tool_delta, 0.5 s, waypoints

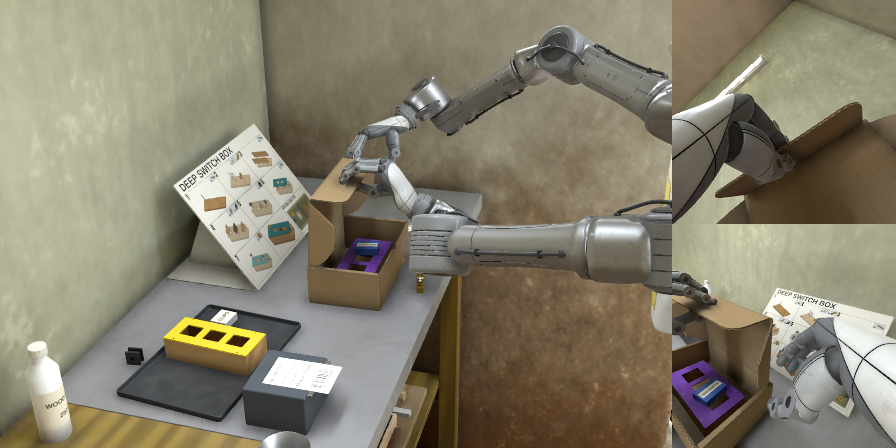R 52 736 1813, -19 84 -51, -97 -26 -5, 44, tips 14 21 134, 25 81 135, 7 81 135, -12 82 131. L -3 680 1642, -95 13 28, 13 99 -3, 0, tips 17 -43 133, 22 -57 136, 6 -58 135, -11 -58 131. Base. Camera 1803, -2 43 90, 100 4 0

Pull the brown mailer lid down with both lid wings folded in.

R498501501500500500500t500500500i500500500m500500500r500500500 L500505502501500500500t502472487i499519492m500509496r500501500 B500500500
